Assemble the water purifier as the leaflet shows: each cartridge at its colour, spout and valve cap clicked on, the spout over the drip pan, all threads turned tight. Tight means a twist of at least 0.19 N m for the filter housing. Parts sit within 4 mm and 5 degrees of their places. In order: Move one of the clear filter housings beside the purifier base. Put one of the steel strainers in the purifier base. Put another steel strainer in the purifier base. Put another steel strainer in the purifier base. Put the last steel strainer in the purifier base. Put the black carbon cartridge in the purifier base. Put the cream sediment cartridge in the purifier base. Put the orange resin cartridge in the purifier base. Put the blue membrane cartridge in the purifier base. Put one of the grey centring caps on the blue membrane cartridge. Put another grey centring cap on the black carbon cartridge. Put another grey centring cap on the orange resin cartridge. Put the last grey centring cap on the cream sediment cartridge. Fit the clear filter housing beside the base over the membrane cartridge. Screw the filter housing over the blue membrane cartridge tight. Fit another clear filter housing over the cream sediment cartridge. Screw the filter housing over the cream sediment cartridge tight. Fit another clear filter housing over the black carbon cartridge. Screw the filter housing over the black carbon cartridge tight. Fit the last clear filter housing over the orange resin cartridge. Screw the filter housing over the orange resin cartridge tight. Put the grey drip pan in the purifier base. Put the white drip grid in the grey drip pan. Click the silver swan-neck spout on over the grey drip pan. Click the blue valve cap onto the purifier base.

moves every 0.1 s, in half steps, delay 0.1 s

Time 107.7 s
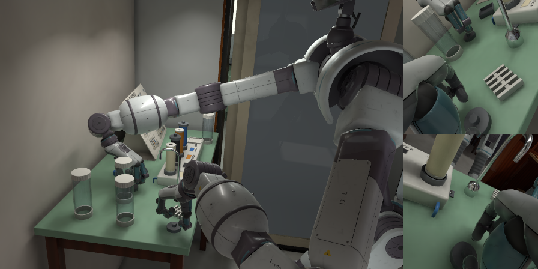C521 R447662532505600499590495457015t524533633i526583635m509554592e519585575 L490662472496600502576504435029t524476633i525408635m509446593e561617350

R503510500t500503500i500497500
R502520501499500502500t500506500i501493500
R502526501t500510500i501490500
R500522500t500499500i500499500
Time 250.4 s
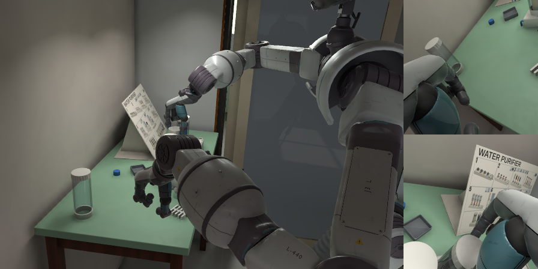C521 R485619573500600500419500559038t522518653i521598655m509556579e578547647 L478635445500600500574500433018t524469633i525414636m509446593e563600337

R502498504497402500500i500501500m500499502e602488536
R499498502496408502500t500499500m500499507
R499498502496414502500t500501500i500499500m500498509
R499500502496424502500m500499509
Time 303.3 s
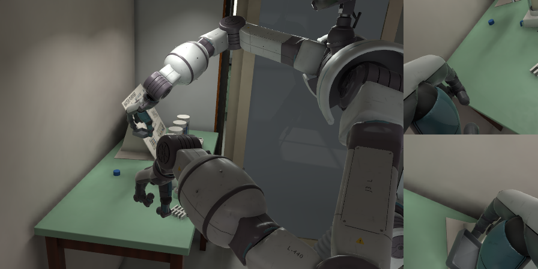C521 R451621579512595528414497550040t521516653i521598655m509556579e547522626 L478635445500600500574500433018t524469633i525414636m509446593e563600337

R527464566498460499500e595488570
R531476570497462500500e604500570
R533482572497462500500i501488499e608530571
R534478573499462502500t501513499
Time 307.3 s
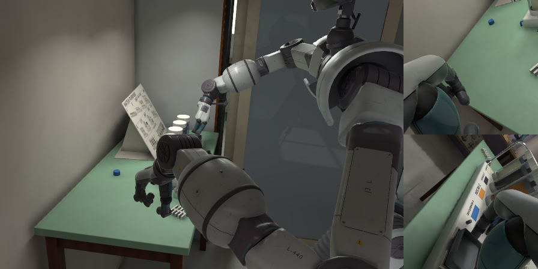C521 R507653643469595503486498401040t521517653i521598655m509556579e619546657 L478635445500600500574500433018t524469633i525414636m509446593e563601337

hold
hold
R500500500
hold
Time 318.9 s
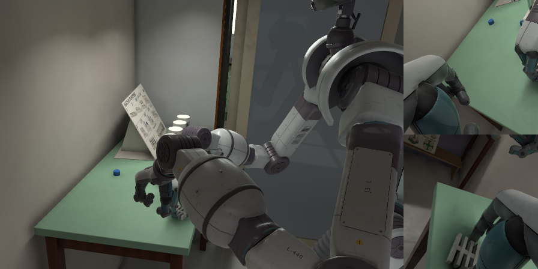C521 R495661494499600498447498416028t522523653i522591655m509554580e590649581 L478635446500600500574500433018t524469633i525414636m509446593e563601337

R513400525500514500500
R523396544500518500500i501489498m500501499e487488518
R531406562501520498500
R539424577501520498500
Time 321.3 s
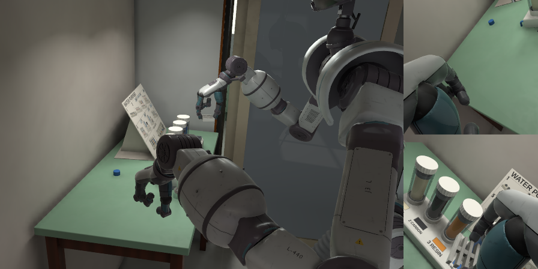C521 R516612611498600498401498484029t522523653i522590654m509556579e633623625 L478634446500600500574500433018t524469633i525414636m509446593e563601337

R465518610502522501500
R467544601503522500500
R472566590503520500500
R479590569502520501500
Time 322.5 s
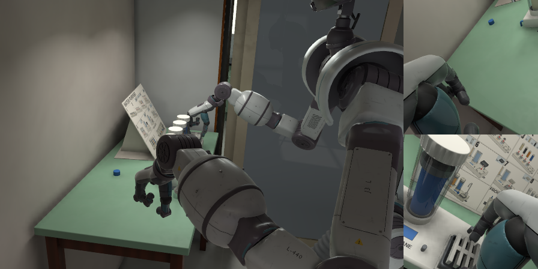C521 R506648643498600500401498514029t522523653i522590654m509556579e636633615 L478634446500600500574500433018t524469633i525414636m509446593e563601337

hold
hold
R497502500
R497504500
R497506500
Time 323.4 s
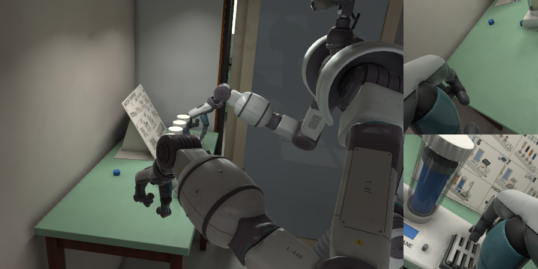C521 R506650643498600500401498514029t522523653i522590654m509556579e636633615 L478635446500600500574500433018t524469633i525414636m509446593e563601337

R500502500
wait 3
R500500500t501509499i501492499
Rt500503500i500497500
Rt500499500i500501500
hold
R500500500t500499500i500501500
R500496500t500499500
R500476500t500497500i500503500
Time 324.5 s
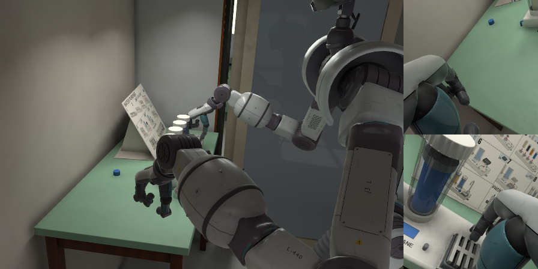C521 R506650643498600500401498514032t521521653i522593655m509556579e636633615 L478635446500600500574500433018t524469633i525414636m509446593e563601337

R500458500t500495500i500506500m500499504
R499460502500500497500t500496500m500500507
R500478500500500494500t500498500m500500507
R497492500m500500508
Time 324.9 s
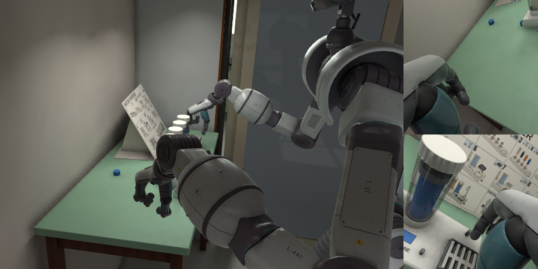C521 R506643643499600500401499514039t521517653i522598655m509555584e634630618 L478634445500600500574500433018t524469633i525414636m509446593e563601337

R498498499m500500507
Rm500499506
hold
hold
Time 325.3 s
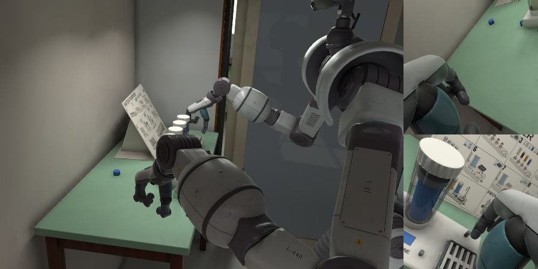C521 R506643643500600500401500514039t521517653i522598655m509554592e634630619 L478635446500600500574500433018t524469633i525414636m509446593e563601337

Rt500497501i500505501m499500505
Rt500488501i503514501m498504524
Rt500478500i506525500m497529550
Rt500475498i506525498m498566554
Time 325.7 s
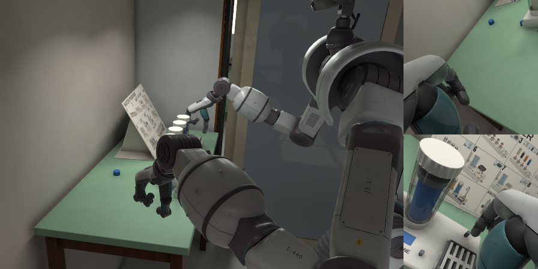C521 R506643643500600500401500514059t521506654i524613656m507558619e634630619 L478635446500600500574500433018t524469633i525414636m509446593e563601337

Rt500480498i504513499m499563536
Ri503507498m500546512
Rm500522500
hold
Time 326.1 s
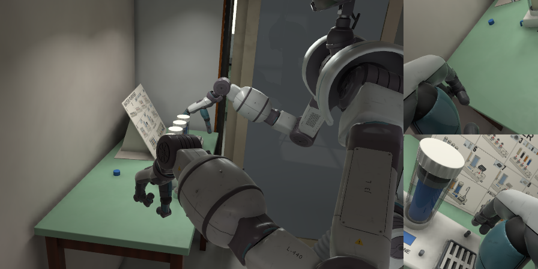C521 R506643643500600500401500514119t521487652i529629654m506625655e634630619 L478635446500600500574500433018t524469633i525414636m509446593e563601337

hold
Rm500501500
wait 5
R500478500t500507501i500495501m500498500e492498503
R500454497500496500500t500510501i500491501m500495500
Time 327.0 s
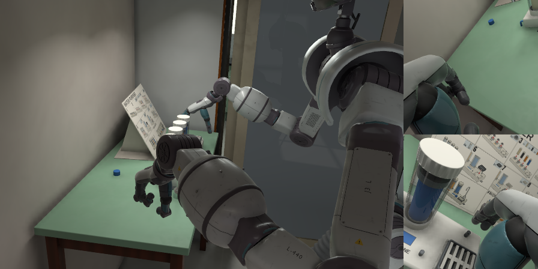C521 R506643643500600500401500514119t521486652i530630653m506630654e634630619 L478635446500600500574500433018t524469633i525414636m509446593e563601337

R495422493502486501500t500512501i500489501m500492500
R493406486500474500500t500511500i500489500m500490500
R489396477500466500500t500511500i500490500m500489500
R484400464499464502500t500511500i500490500m500489500e455454543
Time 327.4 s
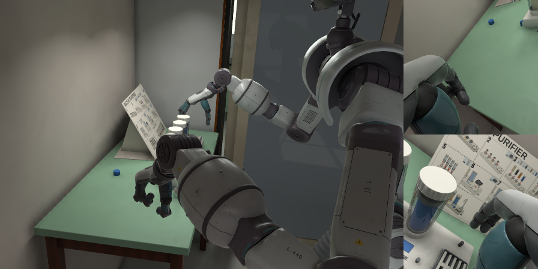C521 R505626641499600501400499502097t522501653i529616654m506620654e629622627 L478634446500600500574500433018t524469633i525414636m509446593e563601337

R475412446499464502500t500511500i500490500m500489500e447462533
R467426431497462500500t500512500i500489500m500489500e439466527
R462446419498462499500t500512500i500489500m500489500e437474517
R459466411499464502500t500511500i500489500m500489500
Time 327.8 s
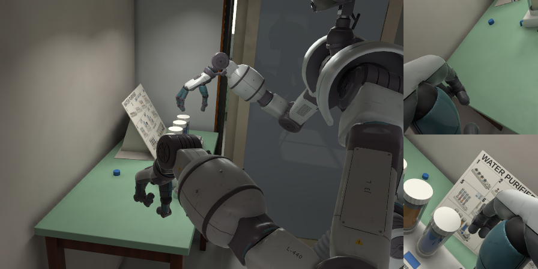C521 R500609629499600500403499476070t522515653i529603654m506606654e617615633 L478635446500600499574500433018t524469633i525414636m509446593e563601337

R457484404499464502500t500509500i500489500m500489500
R455494399497464500500t500508500i500489500m500489500
R458498399497464500500t500508500i500489500m500488500e429508483
R461500396496464502500t500508500i500495500m500488500e429514475
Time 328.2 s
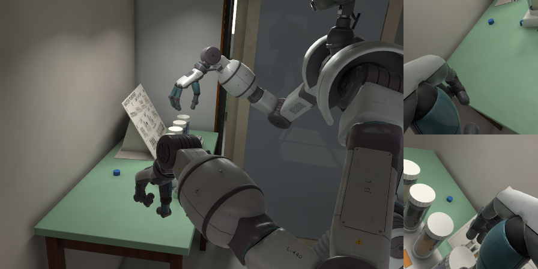C521 R491606610499600500412499452045t521526653i529589655m506593654e603614631 L478635446500600499574500433018t524469633i525414636m509446593e563601337

R466500396497464503500t500508500i500495500m500494500e432514472
R470498394499464502500t500502500i500496500m500496500e433510470
R476502394497464500500t500502500m500497500
R479500394497464500500t500499500i500499500m500499500
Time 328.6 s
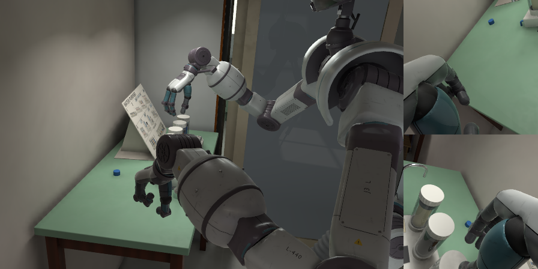C521 R484606588498600499427498431030t521533653i529582655m506584654e589616625 L478635446500600499574500433018t524469633i525414636m509446593e563601337

R485500393497464500500t500505499i500497499m500498499
R490500393499464502500t500501500i501500500m500499500
R496500393497464500500t500502500i500498500e442514457
R499500392497464500500t500504499i500496499m500498500e442514451
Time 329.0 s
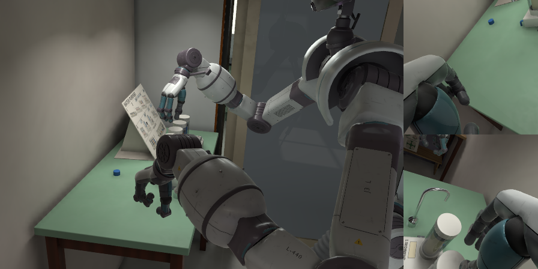C521 R482606566498600498448497415026t522535653i530580654m506581654e577618618 L478635446500600499574500433018t524469633i525414636m509446593e563601337

R502500392497464500500t500499500i500501500m500501500e444512451
R504500392497464500500t500499500m500500501e446504458
R506504393497466500500t500498501m500501500e450488478
R505508395497466500500e452486476
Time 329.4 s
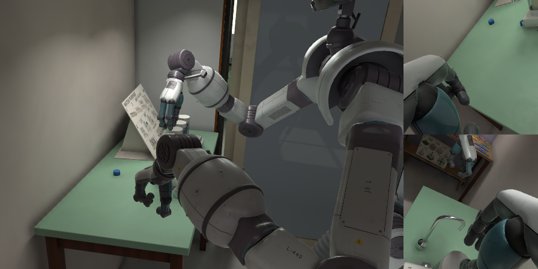C521 R482606543499600496471496404026t521535652i530581654m506582655e566618610 L478635445500600499574500433018t524469633i525414636m509446593e563601337

R505514403497468500500
R506524415497470500500
R504534445498480499500
R501536474
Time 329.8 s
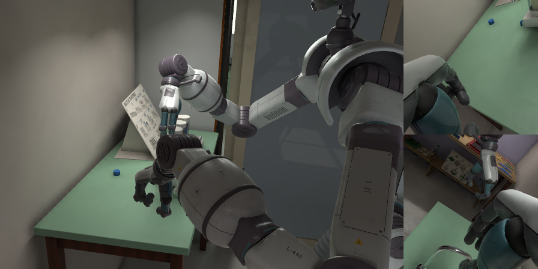C521 R483610524500600496493496400026t521535653i530581654m506582654e558619602 L478635445500600499574500433018t524469633i525414636m509446593e563601337

R501524496499498502500
hold
hold
hold
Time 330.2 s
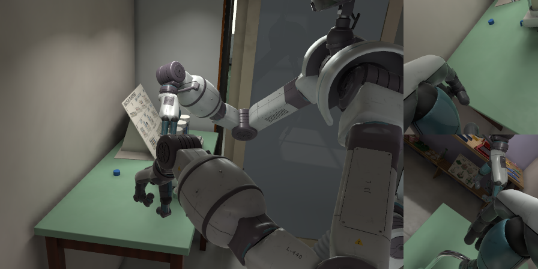C521 R484614523499600495495495400026t521535653i530581654m506582654e560620602 L478634446500600500574500433018t524469633i525414636m509446593e563601337

R498512499500500497500t500502500i500499500m500499500
R497524500t500505500i500496500m500496500
R497528500
R500520500t500504500i500496500m500496500
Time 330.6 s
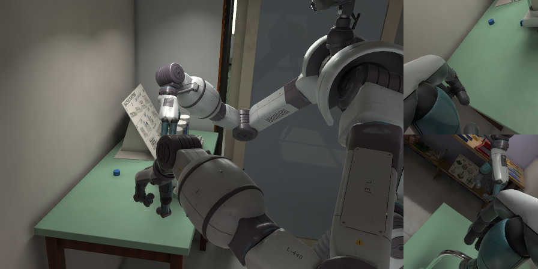C521 R483617523501600495495495400021t522538653i530579654m506579654e561622602 L478635445500600500574500433018t524469633i525414636m509446593e563601337

R500512500t500504500i500496500m500496500
R500508500t500504500i500496500m500496500
Rt500504500i500496500m500496500
Rt500504500i500496500m500496500
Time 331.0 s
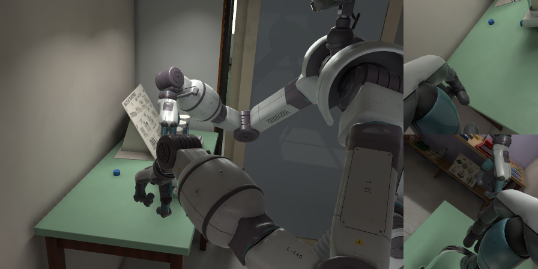C521 R483619523500600495495495400012t522542653i530574654m506575654e562622602 L478635446500600500574500433018t524469633i525414636m509446593e563601337

Rt500504500i500496500m500496500
Rt500499500i500495500m500496500
Rt500503499i500498499m499500500
R501498498t501509497i500496498m500499499
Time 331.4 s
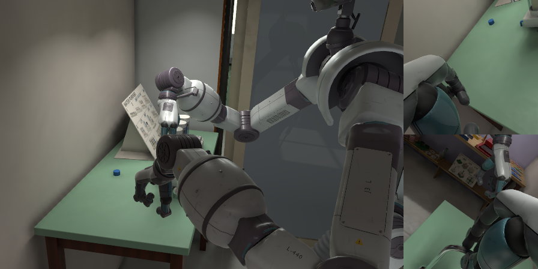C521 R483619523500600495495495400008t522543654i530571655m506571655e562622602 L478635446500600500574500433018t524469633i525414636m509446593e563601337

R500484500t501516495i500494497m500498498
R502466501500502500500t501516495i500492497m501496498
R502444504500510500500i499491497
R503430508500522500500
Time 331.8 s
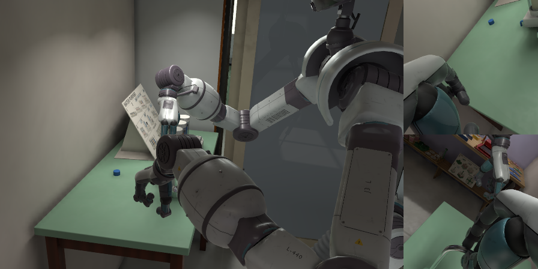C521 R483615523500600495494495400005t522546653i530571654m506572654e560620602 L478635446500600500574500433018t524469633i525414636m509446593e563601337

R504424514500532500500
R508430518498536499500
R510434525498538499500
R513436533500540500500e509486524
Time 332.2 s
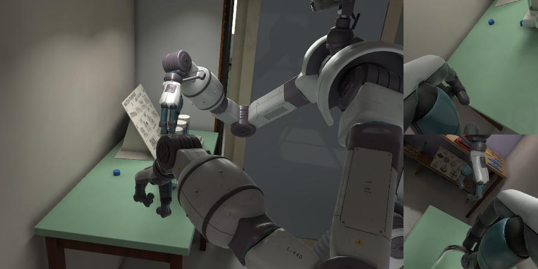C521 R485600526500600495472495404005t522546653i529571654m506572654e559616607 L478635446500600500574500433018t524469633i525414636m509446593e563601337

R515442540500540500500
R519448546500538500500
R520454550500538500500
R522458554500540500500
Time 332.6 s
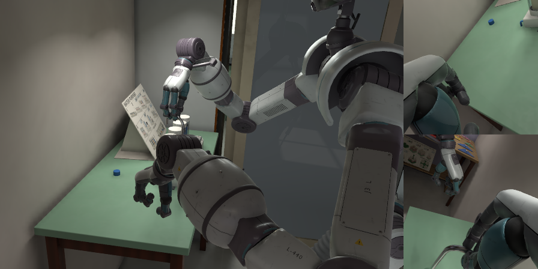C521 R488588534498600495446495416005t522546653i529571654m506572654e563612613 L478635445500600500574500433018t524469633i525414636m509446593e563601337

R524466558500540500500
R524468561500538500500e545468555
R524474564500538500500e554454569
R524474564500540500500e554458563
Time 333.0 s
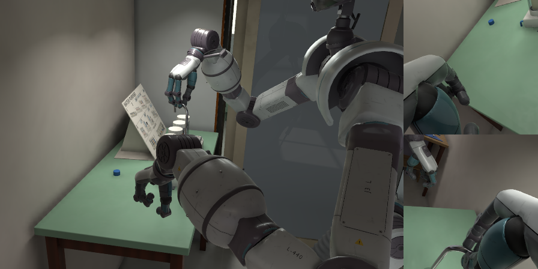C521 R492581546497600496424495435005t522546653i529571654m506572654e572606624 L478635445500600500574500433018t524469633i525414636m509446593e563601336

R524478564498540499500e548474545
R523478565498538499500
R520480565501538498500
R520478565501538498500e551458545
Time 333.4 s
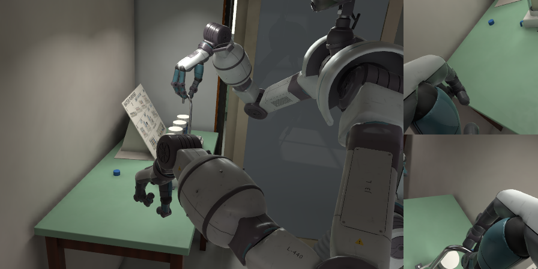C521 R497577560496600496409495458005t522546653i529571654m506572654e582601633 L478635446500600500574500433018t524469633i525414636m509446593e563601337

R517478566500540500500e557442553
R516478567500540500500e554448548
R516480567500540500500
R511476566500538500500e545452534
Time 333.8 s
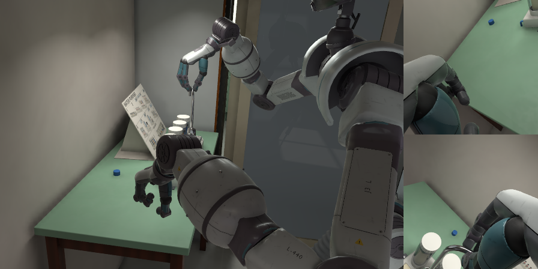C521 R500573574495600497401495486005t522546653i529571654m506572654e593591642 L478635446500600500574500433018t524469633i525414636m509446593e563601337

R509478566501538498500e551436539
R509476569503540500500e543442533
R507478568500540500500e537452525
R504480568500540500500e539442526
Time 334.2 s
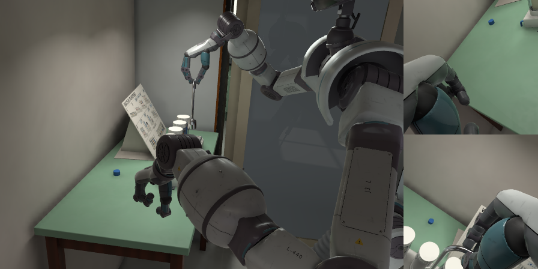C521 R502568588495600499401495514005t522546653i529571654m506572654e602580649 L478635445500600500574500433018t524469633i525414636m509446593e563601337

R502478568500538500500e533444523
R500476567502538501500e528444519
R497478567500540500500e521448516
R497474570502540501500e512456511
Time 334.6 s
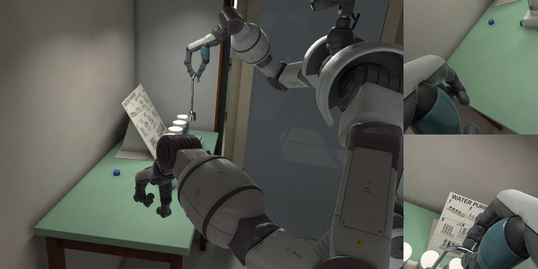C521 R503564602494600500409495541005t522546653i529571654m506572654e608568653 L478635446500600500574500433018t524469633i525414636m509446593e563600337

R496480568500540500500e508462509
R493480568502538501500e500468506
R492482570502538501500e497472503
R492490567500540500500e499472504
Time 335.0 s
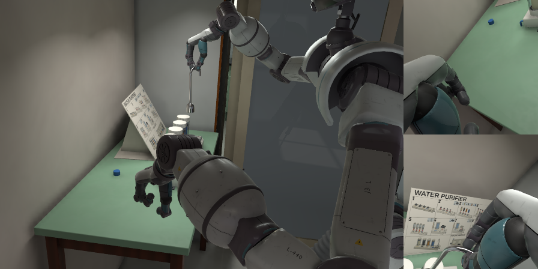C521 R501559616494600501424495565005t522546653i529571654m506572654e609562654 L478634446500600500574500433018t524469633i525414636m509446593e563601337

R492500567501540498500e495480503
R492510567503540500500
R491528562502538501500e496502499
R492540554502538501500e500494500
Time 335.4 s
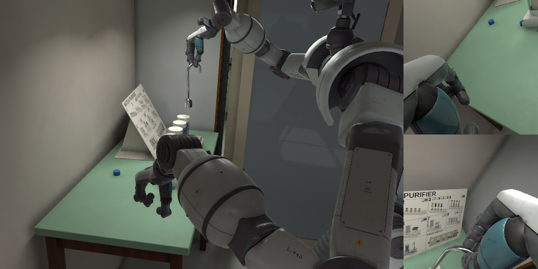C521 R500560630495600503446495584005t522546653i529571654m506572654e608559655 L478635445500600500574500433018t524469633i525414636m509446593e563601337

R494552546501540498500e497498500
R495558539501540498500e487512497
R495564527502538501500e487514497
R496570520502538501500e490492499
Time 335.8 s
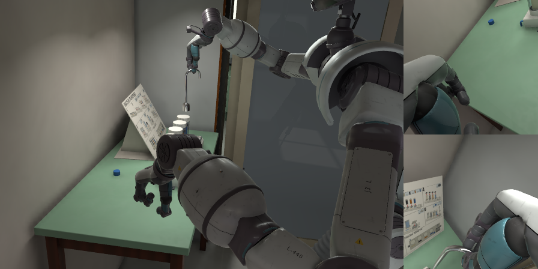C521 R499571640496600504471495596005t522546653i529571654m506572654e607560654 L478635446500600500574500433018t524469633i525414636m509446593e563601337

R498570514502538501500e493470502
R498568511500540500500e487458502
R499572507500540500500e480458501
R499570507500536500500e479464500
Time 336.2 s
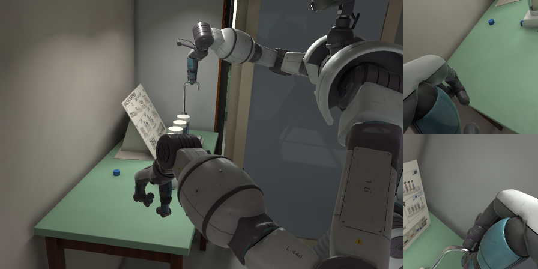C521 R498585643497600505499495600005t522546653i529571654m506572654e604553655 L478635446500600500574500433018t524469633i525414636m509446593e563601337

R499572504501524498500e483484498
R500568503
R502552501500502500500
R502532501
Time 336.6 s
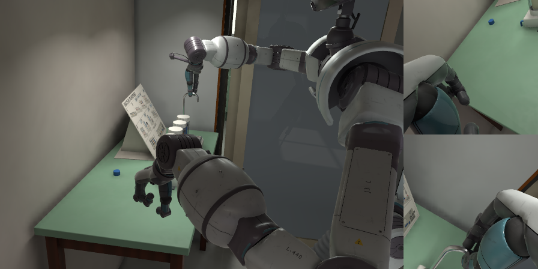C521 R498600644498600506514494599005t522546653i529571654m506572654e602552655 L478635445500600500574500433018t524469633i525414636m509446593e563601337

R500514500
R501508498
R500504500
R500504500
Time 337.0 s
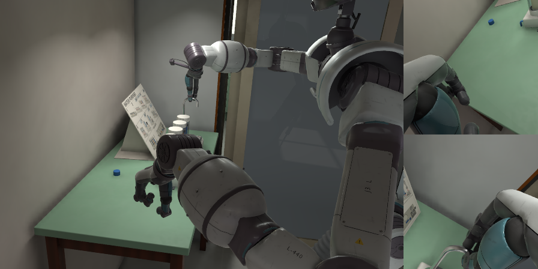C521 R498603644498600506514494599005t522546653i529571654m506572654e603553655 L478635446500600500574500433018t524469633i525414636m509446593e563601337

hold
R500502500
hold
hold
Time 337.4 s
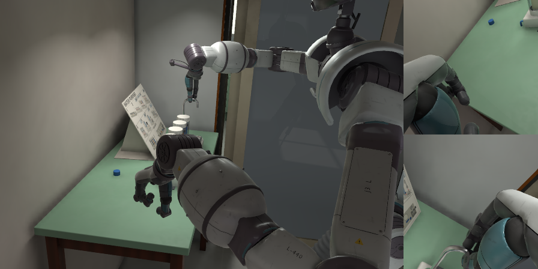C521 R498604644498600506513494599005t522546653i529571654m506572654e603553655 L478635446500600500574500433018t524469633i525414636m509446593e563601337

hold
hold
R499500502
R495500503
